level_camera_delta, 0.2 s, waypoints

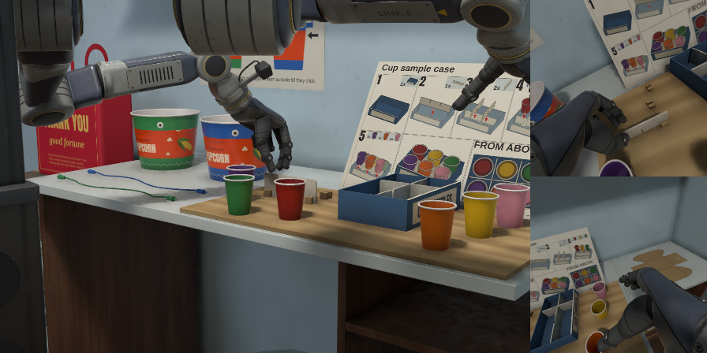R 317 88 984, -19 71 68, 96 0 26, 96, tips 15 -12 123, 21 106 124, 4 106 125, -13 107 122, -28 104 102. L 21 243 1397, 19 97 -17, -64 -1 -77, 17, tips 15 -31 125, 24 -62 126, 7 -64 125, -10 -40 66, -21 -39 60. Base. Camera 319, 0 19 98, 100 1 0

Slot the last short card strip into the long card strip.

R500500500 L500519500500500500488t500494500i500508500m500506500r500500500l500500500
